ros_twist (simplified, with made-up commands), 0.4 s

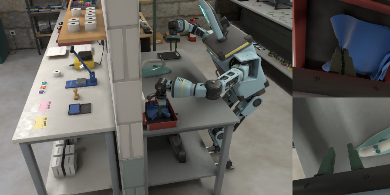R 390 -328 229, 9 49 -86, 98 -18 0, 28. L 646 306 63, 4 -1 -100, 1 -100 1, 4. Base. Camera 956 1685 1074, -13 -83 -53, -98 17 -2

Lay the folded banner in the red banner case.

right_twist: {linear: {x: 0.000, y: 0.000, z: 0.000}, angular: {x: 0.00, y: 0.00, z: 0.00}}
right_gripper: {position: 0.028}
left_twist: {linear: {x: 0.001, y: 0.105, z: -0.063}, angular: {x: 0.00, y: 0.10, z: 0.00}}
left_gripper: {position: 0.000}
cmd_vel: {linear: {x: 0.000, y: 0.000}, angular: {z: 0.000}}
